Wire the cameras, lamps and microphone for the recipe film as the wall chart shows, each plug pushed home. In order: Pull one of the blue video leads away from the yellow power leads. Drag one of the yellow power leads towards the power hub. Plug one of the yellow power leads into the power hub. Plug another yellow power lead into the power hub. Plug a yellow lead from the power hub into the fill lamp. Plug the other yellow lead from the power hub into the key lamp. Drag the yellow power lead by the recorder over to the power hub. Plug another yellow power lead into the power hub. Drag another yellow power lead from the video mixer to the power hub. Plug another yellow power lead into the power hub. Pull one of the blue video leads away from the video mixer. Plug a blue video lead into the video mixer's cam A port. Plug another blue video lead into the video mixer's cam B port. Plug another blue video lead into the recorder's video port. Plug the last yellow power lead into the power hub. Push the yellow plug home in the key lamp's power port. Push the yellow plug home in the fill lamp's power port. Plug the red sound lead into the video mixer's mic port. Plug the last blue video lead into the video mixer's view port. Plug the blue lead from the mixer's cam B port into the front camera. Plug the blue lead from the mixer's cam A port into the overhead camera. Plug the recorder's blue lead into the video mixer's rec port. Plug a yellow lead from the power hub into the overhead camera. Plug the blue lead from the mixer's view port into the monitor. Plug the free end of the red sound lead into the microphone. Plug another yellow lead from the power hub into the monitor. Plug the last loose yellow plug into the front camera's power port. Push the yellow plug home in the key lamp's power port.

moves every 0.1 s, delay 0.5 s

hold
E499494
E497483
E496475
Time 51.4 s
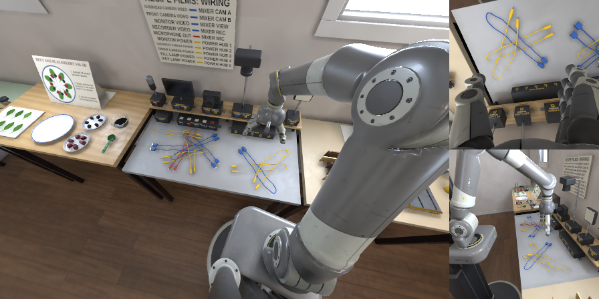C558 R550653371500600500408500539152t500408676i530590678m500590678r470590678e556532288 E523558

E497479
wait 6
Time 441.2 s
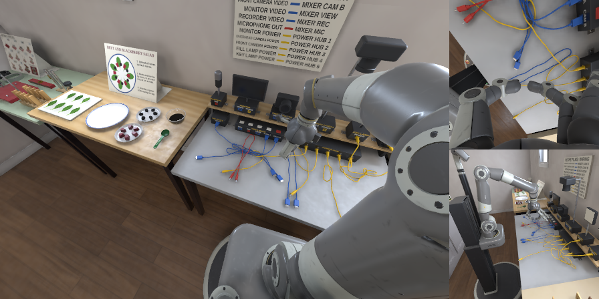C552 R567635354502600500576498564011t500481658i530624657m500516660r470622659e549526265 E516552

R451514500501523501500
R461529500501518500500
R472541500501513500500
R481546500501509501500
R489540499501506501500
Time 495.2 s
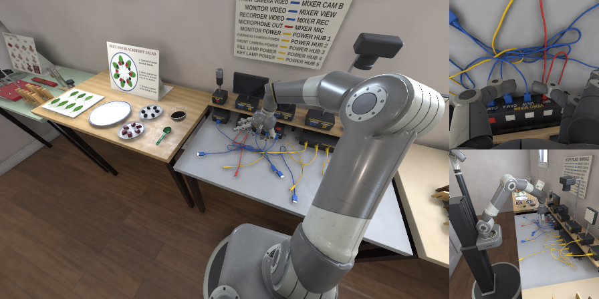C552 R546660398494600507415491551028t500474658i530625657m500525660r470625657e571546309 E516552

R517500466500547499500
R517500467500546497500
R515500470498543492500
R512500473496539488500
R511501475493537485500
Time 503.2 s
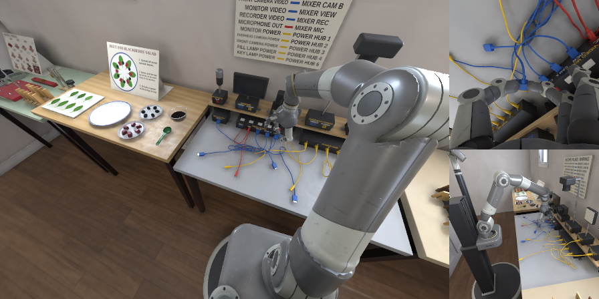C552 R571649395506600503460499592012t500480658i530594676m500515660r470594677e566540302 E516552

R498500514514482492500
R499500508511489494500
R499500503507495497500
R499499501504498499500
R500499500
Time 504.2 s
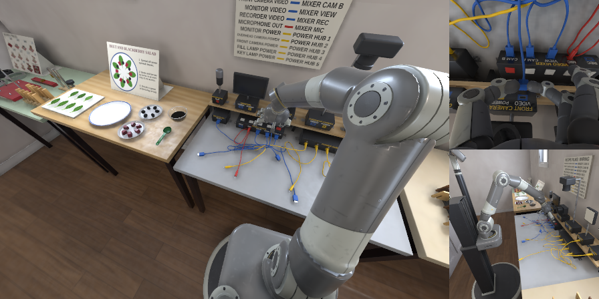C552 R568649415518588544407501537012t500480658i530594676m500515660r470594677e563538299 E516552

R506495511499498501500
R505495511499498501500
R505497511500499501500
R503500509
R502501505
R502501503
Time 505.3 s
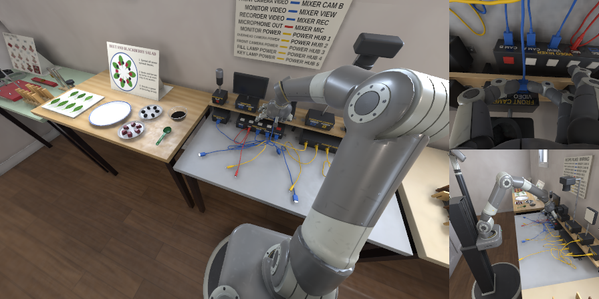C552 R571647422515588544406499534012t500480658i530594676m500515660r470594677e567541303 E516552

R502500506
R503499507
R503499508
R504500506
R504500506
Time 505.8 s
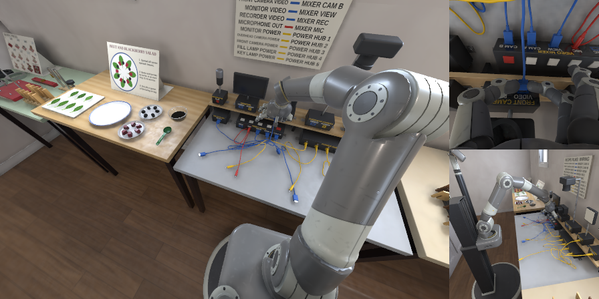C552 R572647423515589544406499535012t500480658i530594676m500516660r470594677e567542305 E516552

R504500507
R505500508
R505500507
R504500506
R505500508
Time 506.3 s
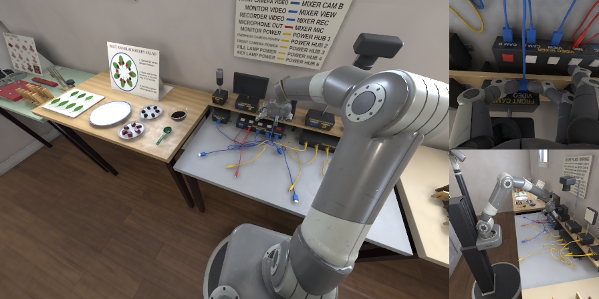C552 R572647424515589544406499535012t500480658i530594676m500516660r470594677e568543306 E516552

R505500509
R506500510
hold
hold
R505500507
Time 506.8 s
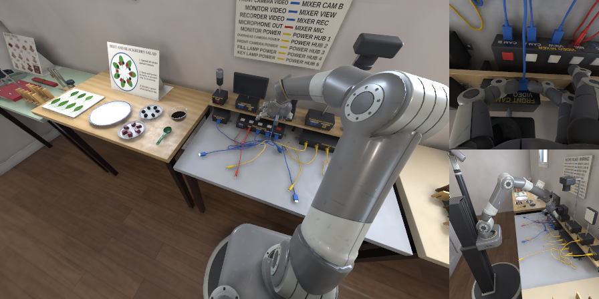C552 R572647425515589544406499535013t500480658i530594676m500516660r470594677e568543307 E516552

R504500506
R502500503
R501500500
R500500498
R500500497
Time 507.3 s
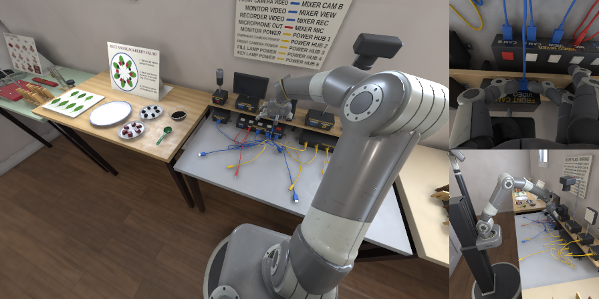C552 R573647426515589544406499535013t500480658i530594676m500516660r470594677e568543307 E516552

hold
hold
hold
hold
hold
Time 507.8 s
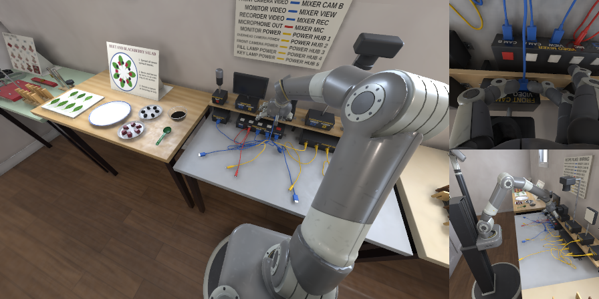C552 R572647425515588545406499534012t500480658i530594676m500516660r470594677e567542305 E516552

R501501501
R502501503
R502500505
R503500506
R502501503
R501501501t500516490m500473483
Rt500506497m500490495
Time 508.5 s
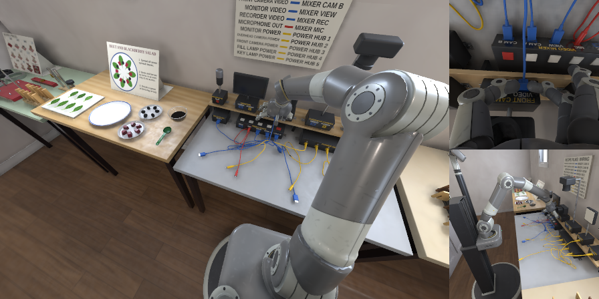C552 R572647425515588544406499534012t500480658i530594676m500516660r470594677e568543306 E516552

R501501501t500499500m500500501
Rt500498500m500502500
Rt500496500m500503500
Rt500496500m500504500
Rt500492500i500514493m500508499r500515492
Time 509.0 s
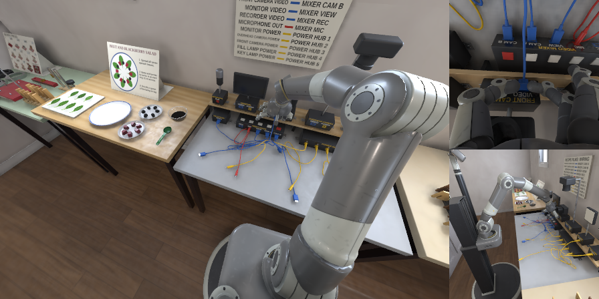C552 R572647425515588544406499535012t500480658i530594676m500516660r470594677e568543306 E516552

Rt500496500i500520489m500508499r500522487
Rm500505499r500523486
Ri500518488m500501500r500516489
R497499500r500515489
R494496496i500510492r500516487
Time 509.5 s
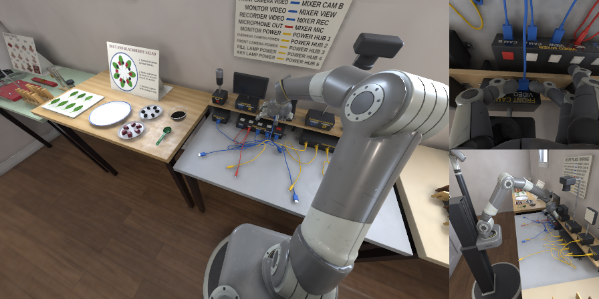C552 R572647425515588544406499535019t500477658i530594676m500519661r470594677e568543306 E516552

R492493491m500499500r500517485
R487491482r500519483
R483491475r500521481
R484493471500498500500r500513489
R490497472r500504497
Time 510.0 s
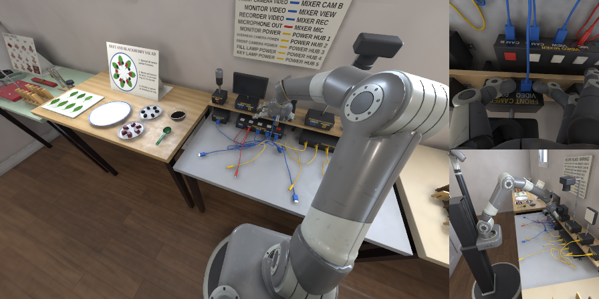C552 R573648424516589544407499536029t500473658i530621660m500525660r470610669e567543305 E516552

R493500479r500498502
R494500487
hold
R500500498
hold
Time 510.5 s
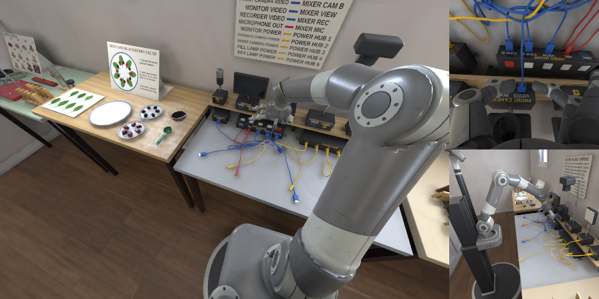C552 R568644414516588545406499535029t500473658i530624657m500525660r470627655e564537296 E516552

hold
R498499496t500504500m500496500
R497497489t500505500m500495500
R494494477500501501500
R491492466499503502500t500504500m500495500
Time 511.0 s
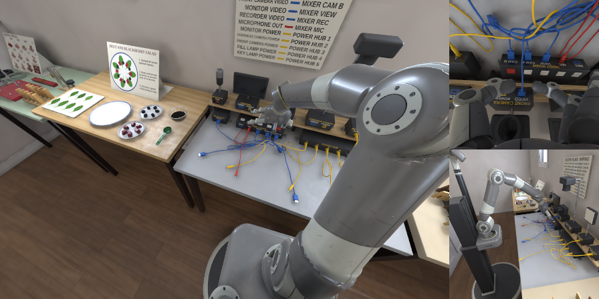C552 R565644407515588544406499534029t500473658i530624657m500525660r470625656e562534291 E516552

R489490461497509506500t500503500m500496500
R488490461494516512500t500503500
R492492466493526520500t500500499m500500501
R495496473493534527500t500503498i500498502m500494497r500498502
R501503485496538531500t500502500i500501500m500499500r500499500
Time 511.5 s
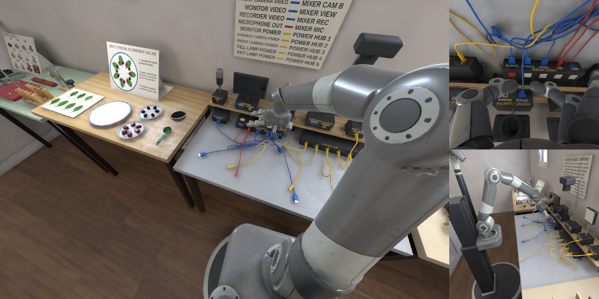C552 R563642400515589544406498535020t500477658i530624657m500520660r470625656e560532286 E516552

R506509495500538532500t500503499i500498502m500494497r500498502
R508511499504533527500t500501501i500501499m500502502r500501499
R508511499506527521500m500502501r500504496
R507511498507524518500r500503497
R507510499507520515500i500503497
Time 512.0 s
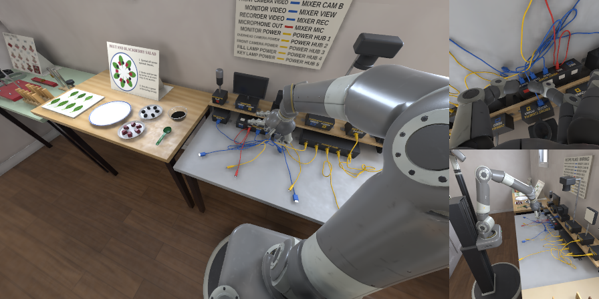C552 R559638382500595533437475573012t500480657i530624658m500515659r470625657e554527272 E516552

R505507499507514510500r500503497
R503506499506511507500e505500496
R503505499506510506500r500504496
R504505499505510506500
R502505499505510506500
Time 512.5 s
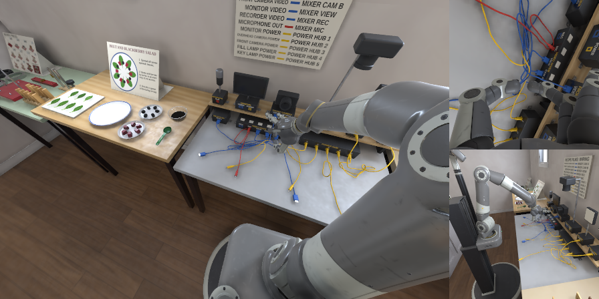C552 R562644381481586547501453588012t500481658i530622659m500516660r470622659e557527270 E516552

R502505500506510506500
R503505499506510506500r500503497
R503505499505509506500
R502506500505508505500
R503506500505508504500r500503497
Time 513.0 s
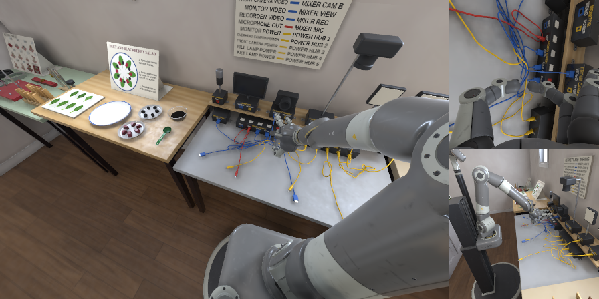C552 R564647381481578560526445579012t500481658i530622659m500516660r470622659e559527268 E516552

R504506499505508503500e499501506
R503506499506509503500e498501508
R503507500506508503500e501502509
R506508500504507503500r500503497e504503510
R507510500503505502500e507504512
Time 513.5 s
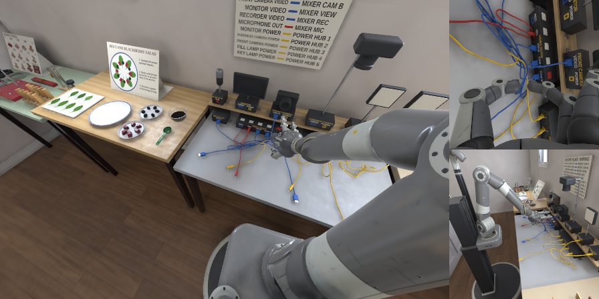C552 R565651381485570570545442568012t500481658i530622659m500516660r470621660e561527269 E516552

R505508499502503501500
R503505499r500503497
hold
Rr500503497
Rr500506495
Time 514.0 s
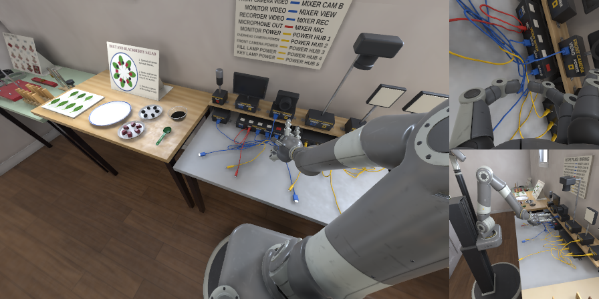C552 R568654381492562578558439555012t500481658i530622659m500516660r470620661e562528273 E516552

hold
hold
R500501501
R500502503
R500504506
R499506509
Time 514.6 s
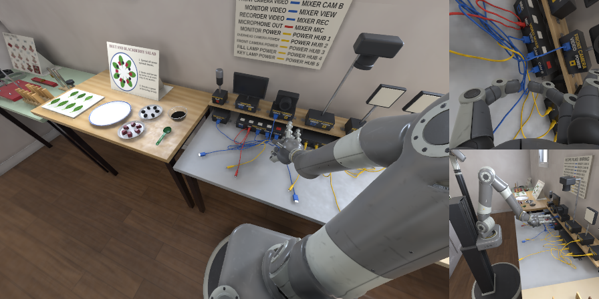C552 R569656380493561579559439553012t500481658i530622659m500516660r470618663e564529276 E516552

R499508511
R499509512
R499508512
R500508511
R499506508
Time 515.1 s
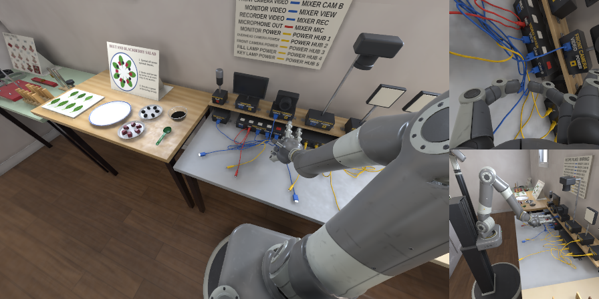C552 R569657382493561579559439553012t500481658i530622659m500516660r470624657e565530278 E516552

R500503504
hold
R500500500
Rt500505500i500503498m500495500
hold
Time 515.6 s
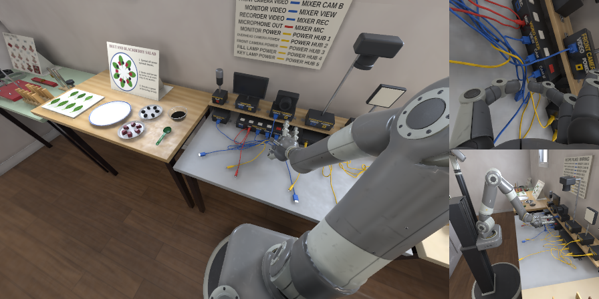C552 R569662388493561579559439553012t500481658i530622659m500516660r470624657e570533286 E516552

Rt500505500
Rt500504500m500495500
Rt500504500m500495500
Rt500504500m500495500
R500499499t500504500
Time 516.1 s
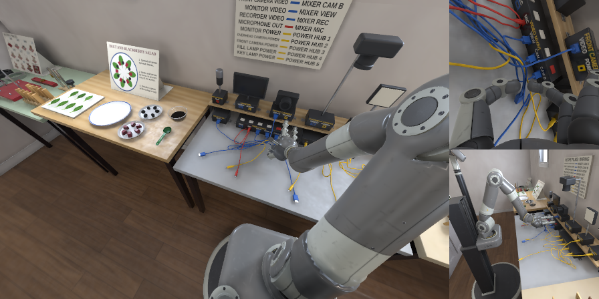C552 R569663389493561579559439553006t500484658i530623658m500514660r470624657e570534287 E516552

R499498496t500504497i500498502m500493496r500499501
R497497491t500503497i500493506m500494496r500491507
R496495486t500502498m500496498r500491508
R496494484i500492506r500493506
R497495487i500492506r500494504
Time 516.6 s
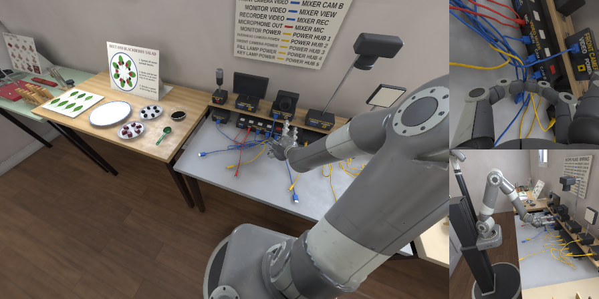C552 R569663389493561579559439553000t500488658i530625657m500509661r470624657e570534287 E516552

R498497492t500501499i500492506r500498501
R499499497500500500500m500497498r500500499
Ri500497502r500498501
Rt500501499r500497502
Rm500498499
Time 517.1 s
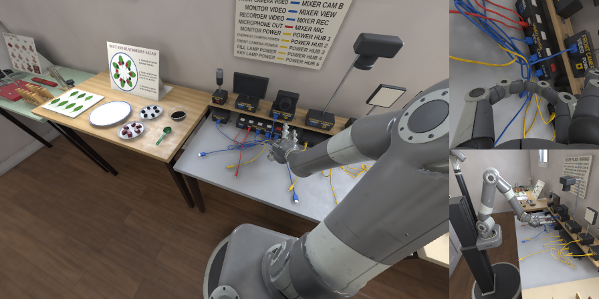C552 R567660383493561579559439553000t500489658i530617663m500508660r470616664e567532283 E516552

Rt500501499i500501499
Rt500498500i500506496m500502500r500504497
Rt500494500i500512491m500508500r500511492
Rt500492500i500513490m500510500r500513490
Rt500494500m500508500r500510492
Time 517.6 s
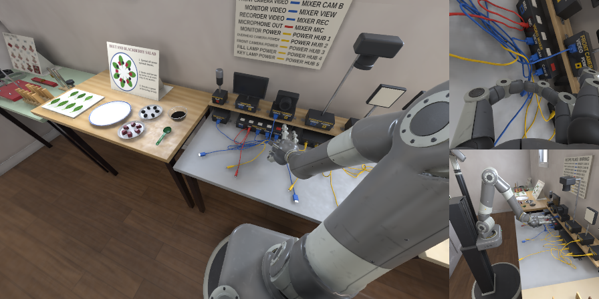C552 R566660382493561579559439553000t500488658i530610668m500508660r470612667e565531281 E516552

Ri500505496
Rm500501500
hold
R501500500t500501500m500499500
R502500502t500501500
R504499504
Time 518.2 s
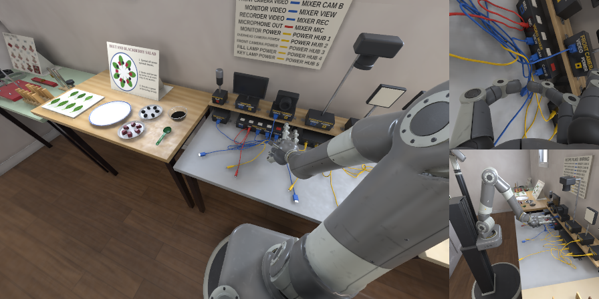C552 R566660382493561579559439553011t500482658i530623659m500516660r470623659e565531281 E516552

R505499507
R505500508
R504503509e509504506
R502505508e509504508
R500505508e506504509
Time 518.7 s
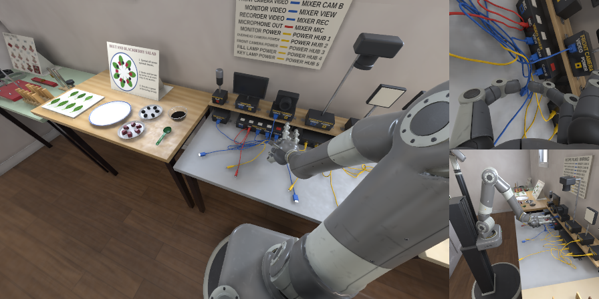C552 R567660382493561579559439553012t500481658i530625657m500517660r470624657e566531281 E516552

R499505508
R499506508
R499505506
R499503504
R500501502
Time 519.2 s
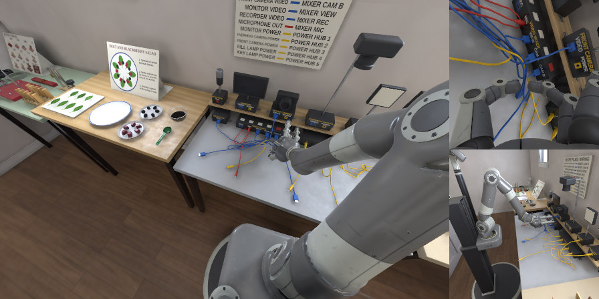C552 R569661386493561579559439553012t500482657i530625657m500517660r470624657e569532284 E516552

hold
hold
R500500500t500504500m500495500
hold
Rt500504500
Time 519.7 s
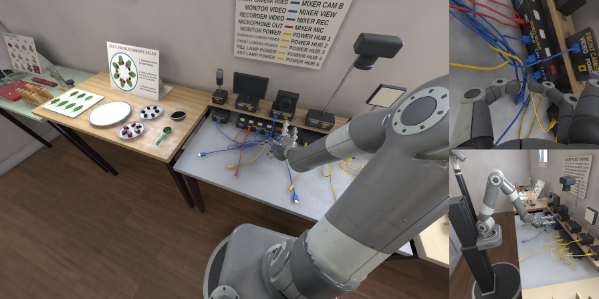C552 R569664390493561579559439553012t500482657i530625657m500517660r470624657e571535288 E516552

Rt500504500m500495500
Rt500504500m500495500
Rm500495500
R499500499t500504500
R499498495t500500499m500498499
R498496491t500501499i500497502m500497498r500495504
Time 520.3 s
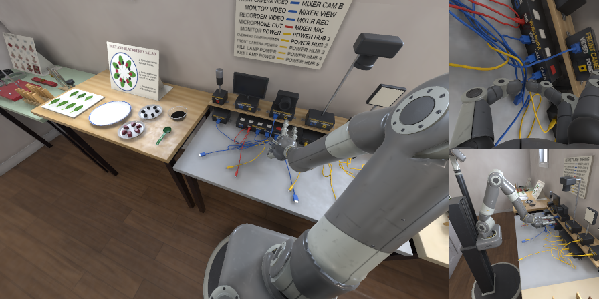C552 R569664390493561579559439553004t500485657i530625657m500512660r470624657e571535288 E516552

R496494486t500507496i500496504m500488493r500493506
R496494484t500514491i500494505m500477484r500493506
R497495487t500520486i500492506m500469475r500492506
R498498492t500517488i500492506m500473479r500492506
Rt500513491i500492506m500478484r500492506
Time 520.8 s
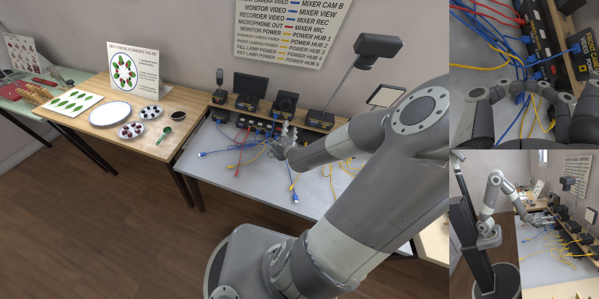C552 R568664389493561579559439553000t500488658i530625657m500508661r470624657e571534288 E516552

Rt500509494i500492505m500484489r500492505
R500500500t500505496i500492505m500489493r500492505
Rt500501498i500492505m500495496r500492505
Rt500500498m500498497
Rt500496499i500505497m500504499r500505497
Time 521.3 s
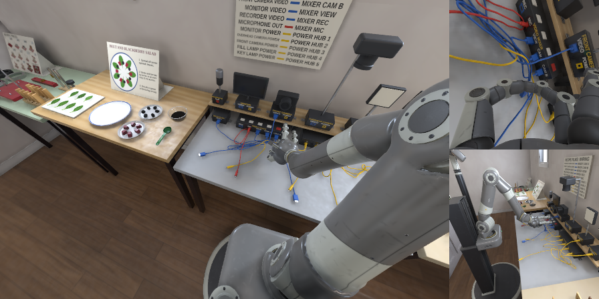C552 R567661383493561579559439553000t500490656i530615665m500506659r470613666e567531282 E516552

Rt500491501i500516489m500511501r500515490
Rt500489501m500514502r500519486
Rt500492502i500514489m500511502r500516487
Rt500497501m500505501
Rm500500501r500505496
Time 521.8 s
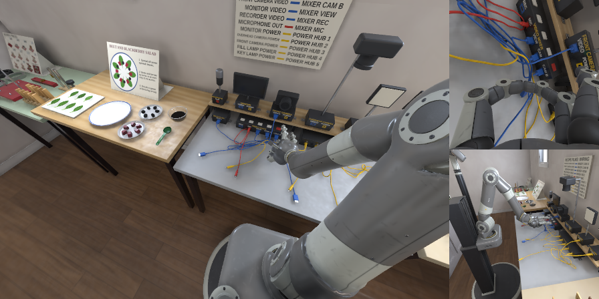C552 R567661383493561579559439553000t500488656i530605671m500507659r470603673e567531282 E516552

R502499502t500501500i500502498m500499500
R504498503t500501500m500498500
R505497505t500502501
R504497506
R503500507m500499500
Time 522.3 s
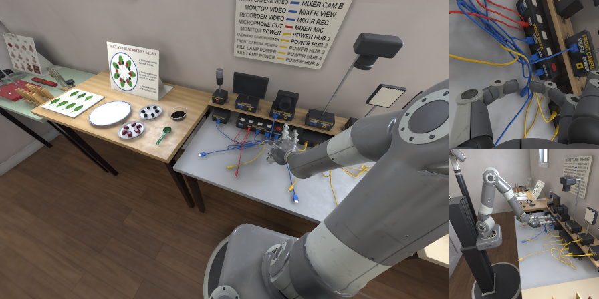C552 R567661383493561579559439553018t500478657i530623659m500520660r470623658e567531282 E516552

R501504508t500501500
R500506508m500499500
R500506508t500501500m500499500
R500505508
R499504507e506504507
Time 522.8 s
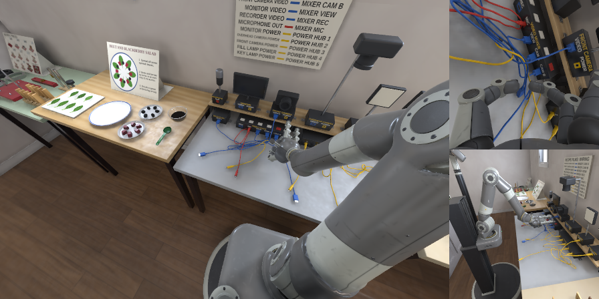C552 R569660385493561579559439553015t500480658i530624657m500518660r470625657e567531282 E516552

R499503504
R500502502
hold
R500500500
hold
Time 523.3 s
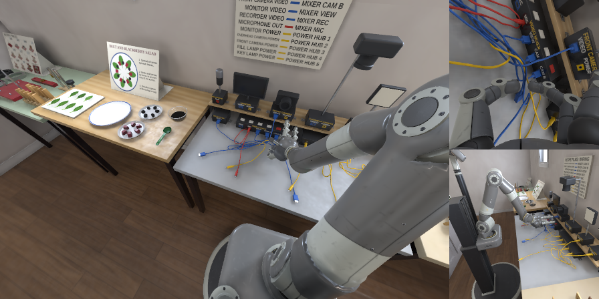C552 R569663389493561579559439553013t500481658i530624657m500517660r470625657e570534287 E516552

hold
Rt500505500m500495500
hold
Rm500495500
Rt500504500m500495500
Rt500504500m500495500
Rt500504500m500495500
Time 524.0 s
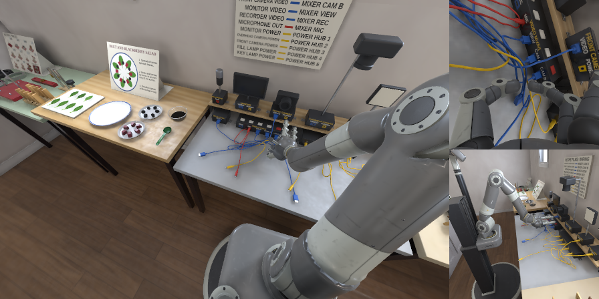C552 R569664390493561579559439553012t500481658i530624657m500517660r470625657e571535288 E516552

Rt500504500
Rt500504497i500498501m500493496r500499501
Rt500503497i500493506m500494496r500491508
Rt500508495i500493506m500487492
Rt500515490i500493506m500476483r500492507
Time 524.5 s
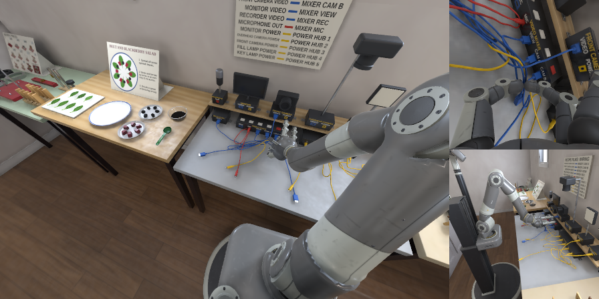C552 R569664390493561579559439553000t500488658i530624657m500509660r470625657e571535288 E516552

Rt500515489m500476482
Rt500508494i500501499m500486490r500502499
Rt500498498i500506495m500501497r500505496
Rt500492500i500509493m500509500
Rt500492500m500510500r500508493
Rr500505495
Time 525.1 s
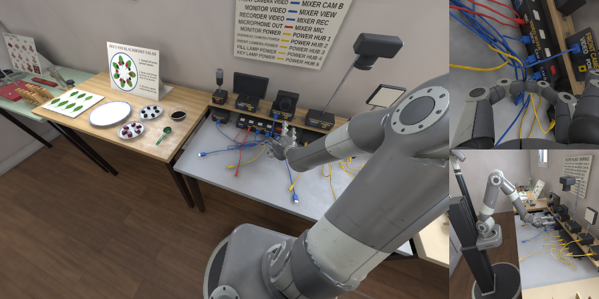C552 R569664390493561579559439553000t500489658i530617663m500507660r470617664e571535288 E516552

Rt500497500m500504501
Rr500503497
Rr500503497
R500501502r500503497
R500502503r500503497
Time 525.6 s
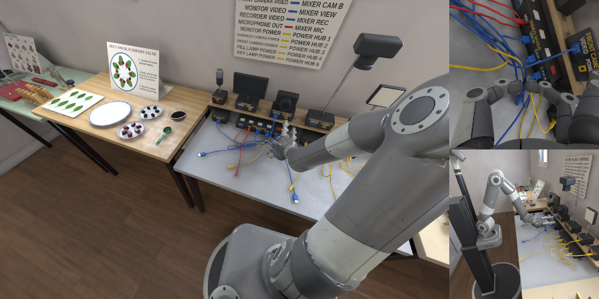C552 R569664390493561579559439553006t500484658i530624657m500513659r470621660e571535288 E516552

R500503503r500503497e495501506
R500502502r500503497
hold
Rr500506494
Rr500507494
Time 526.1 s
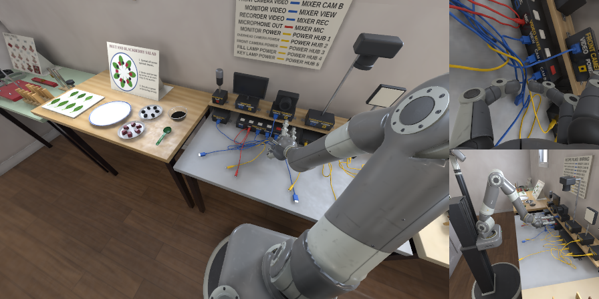C552 R568664391493561579559439553013t500481657i530625657m500517660r470620661e571535289 E516552

Rt500505500m500495500
hold
Rm500495500
Rt500504500m500495500
Rt500503500m500495500
